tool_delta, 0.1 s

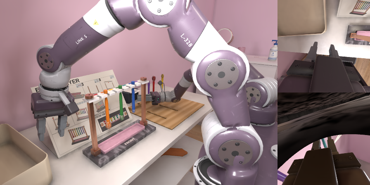R -1 405 1002, -100 0 -10, 10 -8 -99, 26. L -254 282 438, -26 96 7, 77 16 62, 42. Base. Camera 486, 0 35 94, 100 1 0

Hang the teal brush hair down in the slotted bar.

R501492504499501492500 L500500500 B500500500
